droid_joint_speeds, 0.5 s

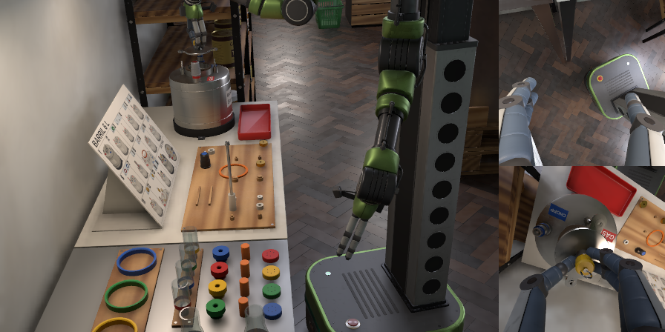R joints 26 14 97 -25 -85 -138, 515 -480 307, -2 6 -100, -31 95 7, 14, tips 0 -15 145, 12 15 146, -12 17 146. L joints 58 -5 64 15 -107 -8, 240 339 12, 21 -27 -94, -52 -84 12, 126, tips 0 75 145, 12 -74 147, -12 -74 147. Torso joints 817. Base. Camera 670 1498 868, -14 -87 -47, -98 19 -6

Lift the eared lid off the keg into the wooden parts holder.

[-0.32, -0.37, 0.51, -0.20, -0.34, 0.33, 1.00, 0.000, 0.000, 0.000, 0.000, 0.000, 0.000, 0.000, 0.000, 0.000, 0.00, 0.00, 0.00, 0.00, 0.00, 0.00, 0.00, 0.000, 0.000, 0.000, 0.000, 0.000, 0.000, 0.000, 0.000, 0.000, 0.000, 0.000, 0.000, 0.000]
